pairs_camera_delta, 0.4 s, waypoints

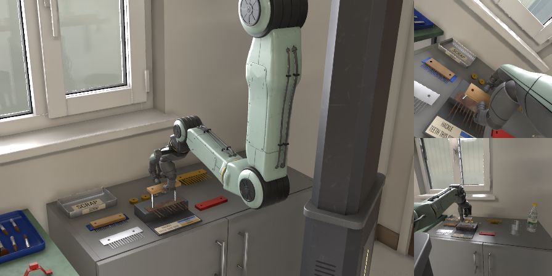R -139 159 1650, 0 94 35, -57 -29 77, 14, tips 22 33 129, 23 78 131, 8 54 76, -13 52 67. Base. Camera 1653, 2 -93 -36

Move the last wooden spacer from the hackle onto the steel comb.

position x=-91 y=+22 z=-96 rotation rx=-1.4 ry=-0.1 rz=+0.4 grip=-14 thumb thumb_x=+1 thumb_y=+12 thumb_z=-5 index index_x=+1 index_y=-12 index_z=-5 middle middle_x=+0 middle_y=+0 middle_z=+0 ring ring_x=+0 ring_y=+0 ring_z=+0 | base forward=+0 left=+0 turn_left=+0.0
